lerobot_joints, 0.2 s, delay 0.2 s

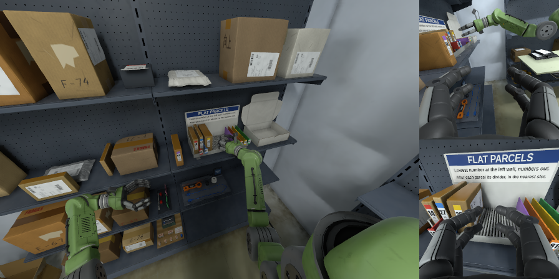R joints 21 9 25 84 54 -57 71, 734 -324 1155, 97 13 -20, 13 -99 0, 22, tips 18 -18 147, 18 19 147, -18 20 147, -18 -21 147. L joints 20 28 12 52 139 -142 45, 573 125 1064, 0 -99 -12, -99 2 -17, 65, tips 18 40 147, 18 -40 147, -18 -40 146, -18 40 146. Torso joints 789. Base. Head -19 36. Camera 117 -28 1652, 77 -26 -59, -32 -95 0
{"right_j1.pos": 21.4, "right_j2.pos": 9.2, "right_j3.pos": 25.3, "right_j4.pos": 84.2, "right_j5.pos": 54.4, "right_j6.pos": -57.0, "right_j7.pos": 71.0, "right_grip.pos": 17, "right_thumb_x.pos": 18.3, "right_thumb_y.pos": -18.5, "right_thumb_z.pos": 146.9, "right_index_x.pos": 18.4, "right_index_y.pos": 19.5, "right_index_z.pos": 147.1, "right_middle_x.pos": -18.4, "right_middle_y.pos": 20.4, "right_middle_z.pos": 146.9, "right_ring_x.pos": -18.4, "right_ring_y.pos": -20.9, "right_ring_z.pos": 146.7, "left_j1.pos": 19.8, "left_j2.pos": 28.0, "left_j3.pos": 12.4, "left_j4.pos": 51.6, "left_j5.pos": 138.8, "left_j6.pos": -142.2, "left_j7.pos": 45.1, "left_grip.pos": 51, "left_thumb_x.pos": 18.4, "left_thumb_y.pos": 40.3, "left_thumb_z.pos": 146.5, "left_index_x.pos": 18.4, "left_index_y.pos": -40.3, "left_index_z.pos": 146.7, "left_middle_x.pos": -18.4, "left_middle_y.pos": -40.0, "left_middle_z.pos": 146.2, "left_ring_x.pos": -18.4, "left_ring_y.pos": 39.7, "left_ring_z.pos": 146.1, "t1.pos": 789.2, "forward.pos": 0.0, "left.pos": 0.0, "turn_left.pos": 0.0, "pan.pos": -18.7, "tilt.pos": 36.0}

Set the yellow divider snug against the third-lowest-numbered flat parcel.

{"right_j1.pos": 25.5, "right_j2.pos": 18.0, "right_j3.pos": 28.9, "right_j4.pos": 79.6, "right_j5.pos": 52.3, "right_j6.pos": -83.6, "right_j7.pos": 89.1, "right_grip.pos": 5, "right_thumb_x.pos": 18.3, "right_thumb_y.pos": -10.5, "right_thumb_z.pos": 145.8, "right_index_x.pos": 18.4, "right_index_y.pos": 8.4, "right_index_z.pos": 145.1, "right_middle_x.pos": -18.4, "right_middle_y.pos": 8.8, "right_middle_z.pos": 144.9, "right_ring_x.pos": -18.4, "right_ring_y.pos": -10.5, "right_ring_z.pos": 144.7, "left_j1.pos": 19.8, "left_j2.pos": 27.1, "left_j3.pos": 14.4, "left_j4.pos": 50.3, "left_j5.pos": 138.7, "left_j6.pos": -142.2, "left_j7.pos": 44.9, "left_grip.pos": 52, "left_thumb_x.pos": 18.4, "left_thumb_y.pos": 40.5, "left_thumb_z.pos": 146.5, "left_index_x.pos": 18.4, "left_index_y.pos": -40.6, "left_index_z.pos": 146.8, "left_middle_x.pos": -18.4, "left_middle_y.pos": -40.4, "left_middle_z.pos": 146.3, "left_ring_x.pos": -18.4, "left_ring_y.pos": 40.4, "left_ring_z.pos": 146.2, "t1.pos": 788.5, "forward.pos": 0.0, "left.pos": 0.0, "turn_left.pos": 0.0, "pan.pos": -18.7, "tilt.pos": 36.0}
